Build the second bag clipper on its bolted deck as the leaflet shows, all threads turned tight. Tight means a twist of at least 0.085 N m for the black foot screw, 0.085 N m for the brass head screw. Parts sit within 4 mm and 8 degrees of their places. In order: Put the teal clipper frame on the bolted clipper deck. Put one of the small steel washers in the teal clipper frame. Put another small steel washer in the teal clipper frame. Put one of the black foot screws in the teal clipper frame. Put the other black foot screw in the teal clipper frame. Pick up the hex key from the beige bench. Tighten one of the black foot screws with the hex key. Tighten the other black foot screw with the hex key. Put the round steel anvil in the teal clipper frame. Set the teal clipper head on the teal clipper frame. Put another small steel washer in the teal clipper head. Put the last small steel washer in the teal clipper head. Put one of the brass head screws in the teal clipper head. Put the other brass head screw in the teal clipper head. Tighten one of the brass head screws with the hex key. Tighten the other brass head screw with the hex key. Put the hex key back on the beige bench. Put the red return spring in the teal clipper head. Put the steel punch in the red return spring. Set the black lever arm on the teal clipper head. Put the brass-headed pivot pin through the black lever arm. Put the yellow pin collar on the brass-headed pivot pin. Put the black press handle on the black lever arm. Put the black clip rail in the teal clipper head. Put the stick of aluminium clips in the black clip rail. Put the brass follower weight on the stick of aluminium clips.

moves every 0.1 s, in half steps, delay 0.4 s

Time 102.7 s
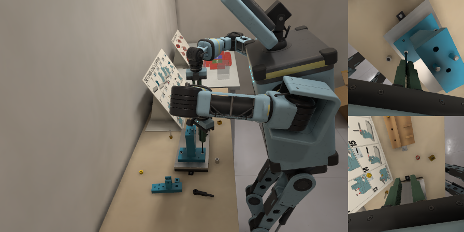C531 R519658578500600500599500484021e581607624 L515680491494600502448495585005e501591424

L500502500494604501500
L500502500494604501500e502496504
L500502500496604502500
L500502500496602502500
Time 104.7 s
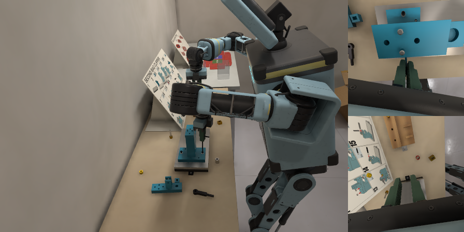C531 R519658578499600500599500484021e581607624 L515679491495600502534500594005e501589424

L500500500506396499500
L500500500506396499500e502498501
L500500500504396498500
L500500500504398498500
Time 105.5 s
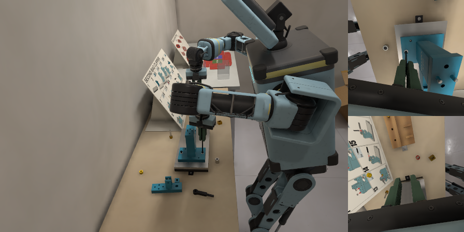C531 R519658578499600500599501484021e581607624 L515679492495600503407494535005e501589424

L500500500504396498500e500500500
L500500500504396498500
L500500500506396499500
L501500498506396499500e500500500
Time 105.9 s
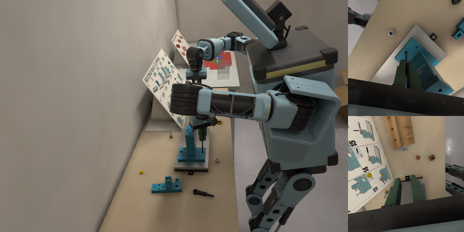C531 R519658578500600500599500484021e581607624 L515679491495600503405496469005e501589424

L500498500504396498500
L500500500504398498500
L500500500503410500500
L500500500503426500500
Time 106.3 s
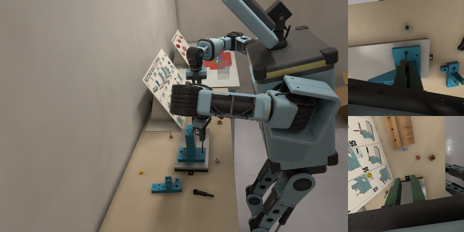C531 R519658578499600500599500484021e581607624 L515679492495600503454500411005e501590423

L500504503503456500500
L500508500e500500503
L500508500500498500500
L500508500
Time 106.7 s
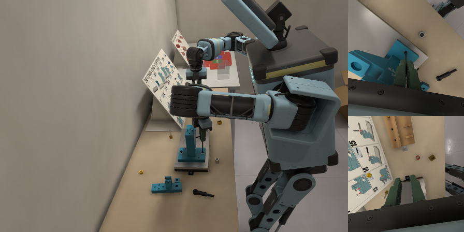C531 R519658578500600500599500484021e581607624 L515679491495600503534504406005e501590423

hold
hold
L500502500498544499500
L500502500496588499500
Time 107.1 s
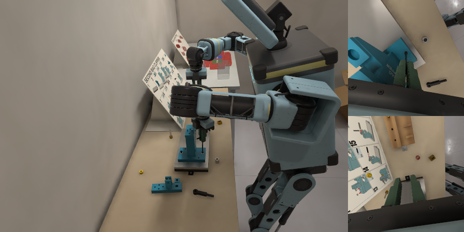C531 R519658578499600500599500484021e581607624 L515680491494600503552505415005e501590424

L500502500496604502500e500496503
L500504500496606502500
L500504500494606501500
L500502500494606501500e500496503
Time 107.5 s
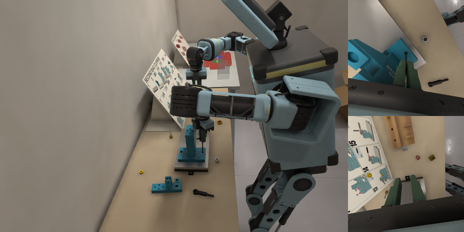C531 R519658578500600500599500484021e581607624 L515680491494600503549505413005e501591424

L500502500497606500500
L500504500497606500500
L500502500496604502500e502496504
L500502500496606502500
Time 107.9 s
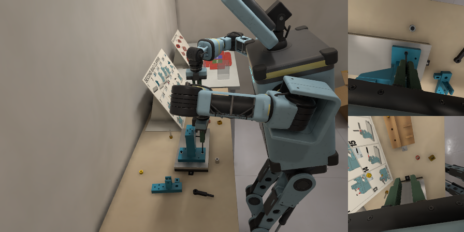C531 R520658578500600500599500484021e581607624 L515680492495600502466500406005e501590424

L500502500494606501500
L500502500494604501500e500498503
L500504500494604501500
L500504500496606502500
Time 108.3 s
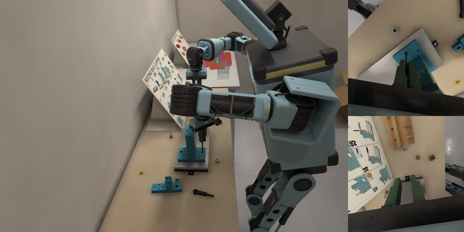C531 R519658578499600500599500484021e581607624 L515680491495600503410496457005e501590424

L500502500494606501500e502498501
L500502500496604499500
L500502500494606501500
L500502500494604501500e499498504
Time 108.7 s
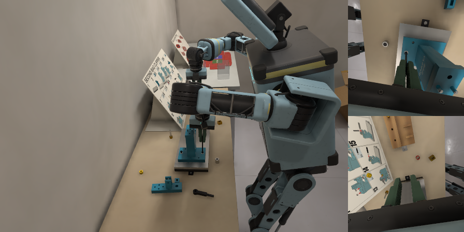C531 R519658578500600500599500484021e581607624 L515680491495600502403494523005e501589425

L500502500494604501500
L500502500494604501500e500496503
L500502500496606502500
L500502500496606502500
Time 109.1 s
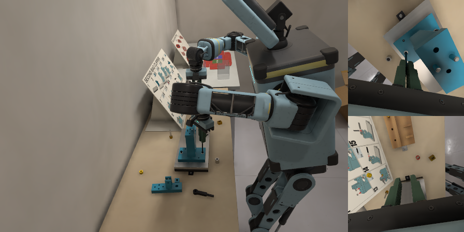C531 R519658578499600500599501484021e581607624 L515680491495600503448495585005e501589425

L500502500494604501500e500498503
L500502500494604501500
L500502500494604501500
L500502500494602501500e500498500
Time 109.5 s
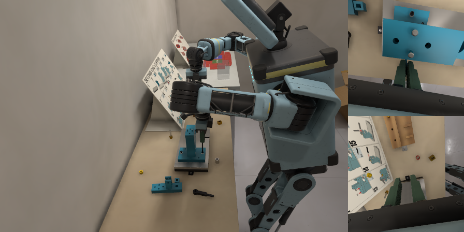C531 R519658578499600500599501484021e581607624 L515680492494600502533500594005e502588425

L500502500497588500500
L500502500497568500500
L500496500497538500500
L500490500500506500500
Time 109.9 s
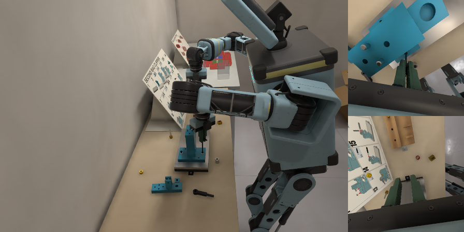C531 R519658578500600500599500484021e581607624 L515681492494600502590504544005e502588425

L500488500503458500500e503488500
L500494500503418500500e502490501
L503500500504400498500
L500500500506396499500
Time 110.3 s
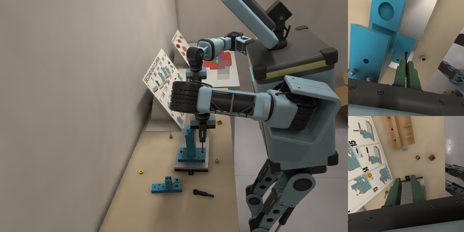C531 R519658578500600500599500484021e581607624 L515680492495600502600506495005e502588425

L500500500506396499500e500498500
L500500500506398499500
L500500500504396498500
L500500500504396498500e502498501
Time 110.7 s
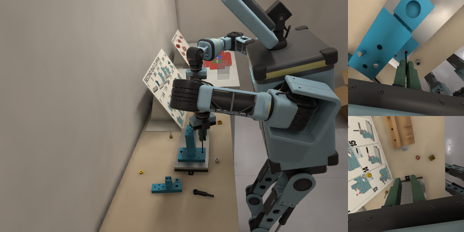C531 R519658578500600500599500484021e581607624 L515679491495600502590504543005e502587425

L500500500506396499500
L500500500506396499500
L500502500506396499500
L500500500506396499500e500496503
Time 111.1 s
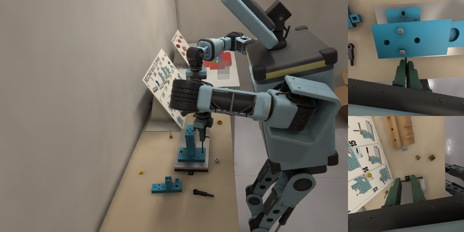C531 R519658578499600500599500484021e581607624 L515679491495600502534500594005e502587425

L502500501504396498500
L500500500504396498500
L500498500506396499500
L500500500506396499500e502496501
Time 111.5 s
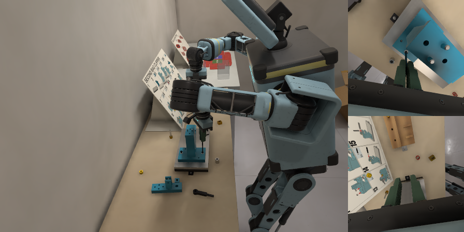C531 R519658578500600500599500484021e581607624 L515679491495600503458495591005e502587425

L500500500506396499500
L500500500504396498500
L500500500504396498500
L500500500503396500500e502496504
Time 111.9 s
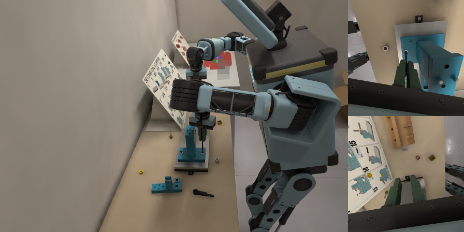C531 R519658578499600500599500484021e581607624 L515679492495600502411494545005e502587425

L500500500504396501500
L500500500506396499500
L500502500506396499500e500500500
L500500500504396498500
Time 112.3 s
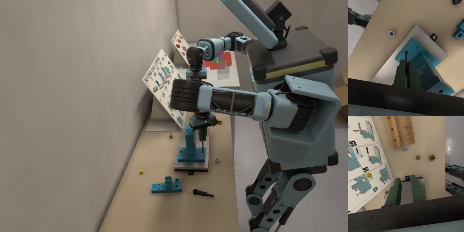C531 R519658578500600500599500484021e581607624 L515679491495600503408497460005e502587425

L500500500504396498500
L500500500504398498500e500496503
L500500500504410501500
L500500500503426500500
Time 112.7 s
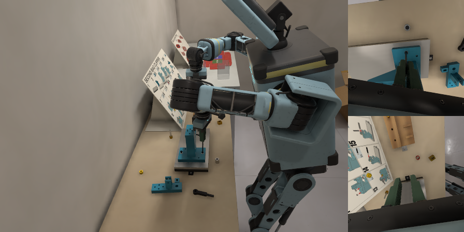C531 R519658578500600500599500484021e581607624 L515679491495600503463501407005e502586425

L500502500503456500500
L500506500
L500508500500498500500
L499508502
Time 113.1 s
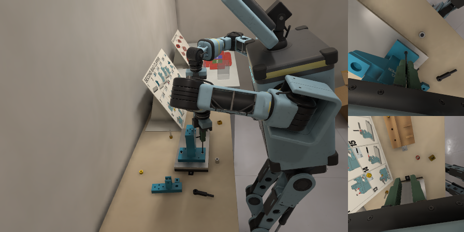C531 R519658578500600500599500484021e581607624 L515679492495600503534504406005e502586426

L500506500
hold
hold
L500502500497544500500
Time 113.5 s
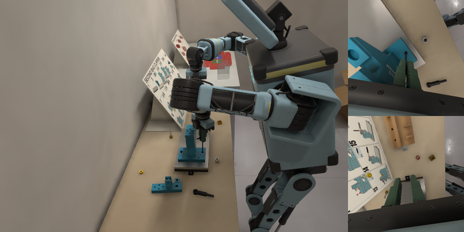C531 R519658578499600500599500484021e581607624 L515680491494600503552505415005e502586426

L500502500496588499500e500500503
L500502500494604501500
L500502500496604502500
L500502500496606502500e500500500
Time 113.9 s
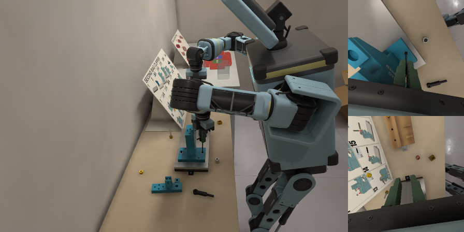C531 R519658578500600500599500484021e581607624 L515681492494600503549505413005e502587426

L500502500496606499500
L500502500494606501500
L500502500496604502500e500498500
L500502500497606500500
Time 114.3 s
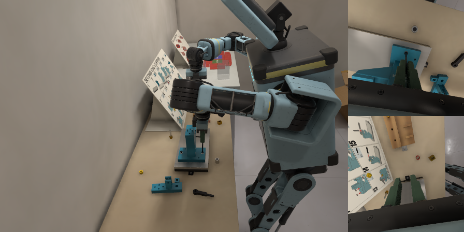C531 R519658578500600500599500484021e581607624 L515681492494600503476501403005e502587426

L500502500496606499500
L500502500494606501500e500500503
L500502500496604502500
L500502500496604502500
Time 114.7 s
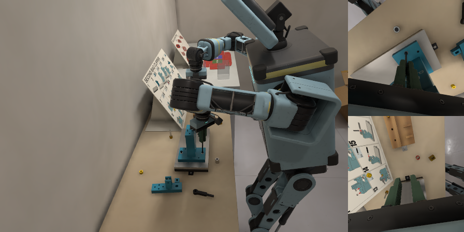C531 R519658578500600500599500484021e581607624 L515681492494600502420497440005e502587426

L500502500494606501500e500500503
L500502500494604501500
L500502500496604499500
L500502500496604499500e500500500
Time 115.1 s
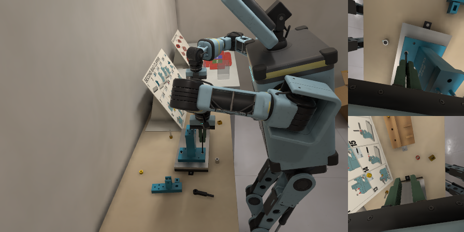C531 R519658578499600500599500484021e581607624 L515681491494600503403494524005e502587426

L500502500494606501500
L502502501496604502500
L500502500496604502500e500500500
L500502500494604501500
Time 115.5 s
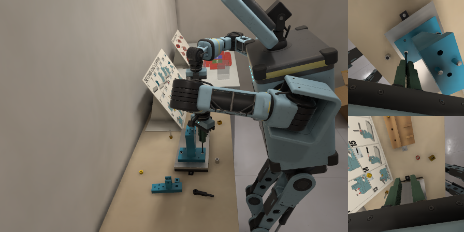C531 R519658578500600500599500484021e581607624 L515681492495600502440495580005e502587426

L500502500494604501500
L500502500494604501500e502498501
L500502500494606501500
L500502500494604501500
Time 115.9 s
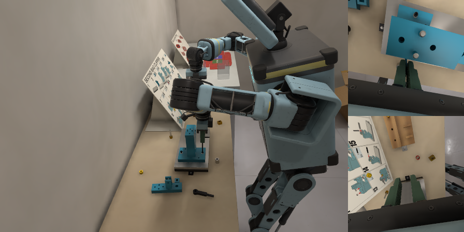C531 R519658578500600500599500484021e581607624 L515681492494600503524499597005e502587426

L500502500497600500500e500500500
L500502500497586500500
L500502500497568500500
L500496500497538500500
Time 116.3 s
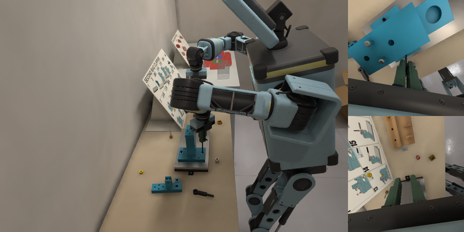C531 R519658578499600500599501484021e581607624 L515681492494600502580503560005e502586426

L500488500500506500500
L500488500503460500500
L500494500503418500500e502492501
L500500500504398498500
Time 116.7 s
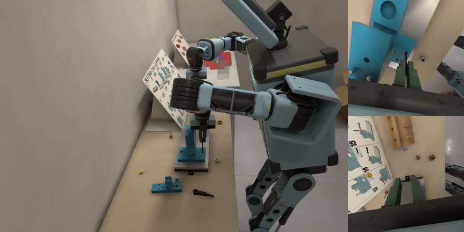C531 R519658578500600500599500484021e581607624 L515681491495600503600505497005e502586426

L500500500506396499500
L500500500506398499500
L500500500506398499500e502494504
L500500500504396498500
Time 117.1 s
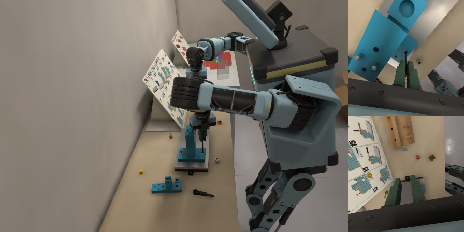C531 R519658578500600500599500484021e581607624 L515679491495600502594504535005e502585426

L502500501504396498500
L500500500504396498500
L500500500506396499500e502496504
L500500500506396499500
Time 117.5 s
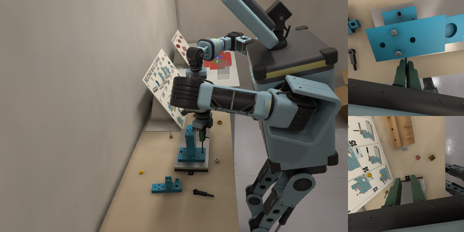C531 R519658578500600500599500484021e581607624 L515679491495600503552500586005e502585426

L500500500506396499500
L500500500504396498500
L500500500504396498500e502494504
L500500500506396499500
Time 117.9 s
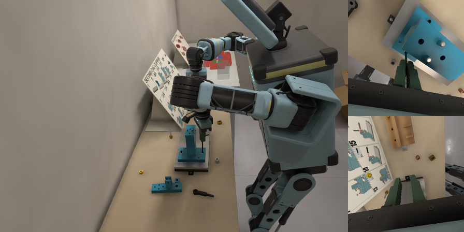C531 R519658578500600500599500484021e581607624 L515679491495600503477496597005e502585426

L500500500504396501500
L500500500504396498500
L500500500504398498500e502496504
L500500500506396499500
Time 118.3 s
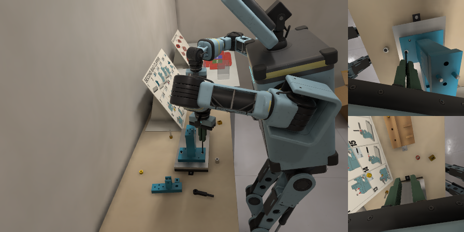C531 R519658578500600500599500484021e581607624 L515679492495600503415494553005e503584426

L500500500504396501500
L500500500504396498500e502496504
L500500500504396498500
L500500500506396499500
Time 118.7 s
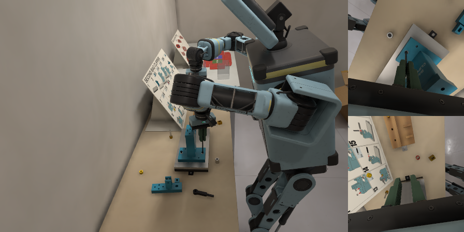C531 R519658578499600500599500484021e581607624 L515679491495600503405496469005e503584427

L500500500506396499500
L500500500504398498500e502494504
L500500500504398498500
L500500500503410500500
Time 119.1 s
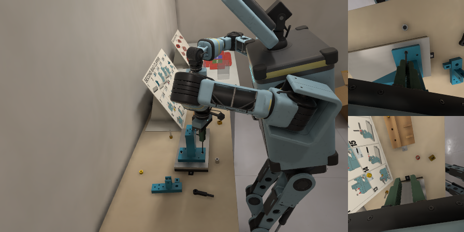C531 R519658578499600500599500484021e581607624 L515679492495600503454500411005e503583427

L500500500503426500500
L500504500503456500500
L500508500
L500508500500498500500
